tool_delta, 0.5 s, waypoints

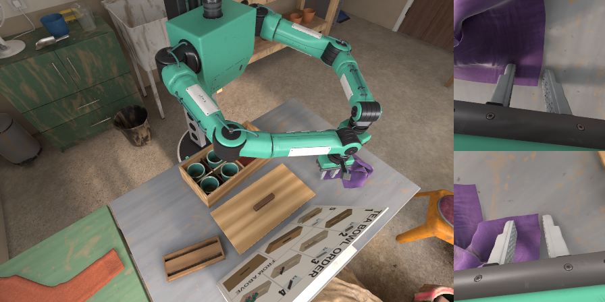R 368 787 469, 3 100 0, -99 3 -13, 34. L 475 787 598, 1 100 -1, -51 2 86, 35. Base. Camera 800, -2 80 60, 100 3 0

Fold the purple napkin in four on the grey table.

R500499505499499496472 L499501506499500496472 B500500500
